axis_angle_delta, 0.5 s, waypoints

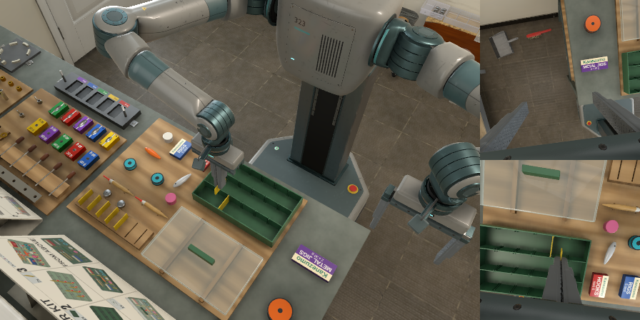R 527 -45 98, 1 0 -100, 1 -100 0, 1. L 493 422 258, 0 0 -100, 0 -100 0, 128. Base. Camera 975 352 1053, -46 -34 -82, -57 82 -1

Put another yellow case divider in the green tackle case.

right position: -3.5 2.2 -1.8; rotation: 0.32 0.95 0.06 0.6; gripper: 0.0
left position: 0.0 0.0 0.0; rotation: 0.57 -0.82 0.08 0.1
base: 0.0 0.0 0.0
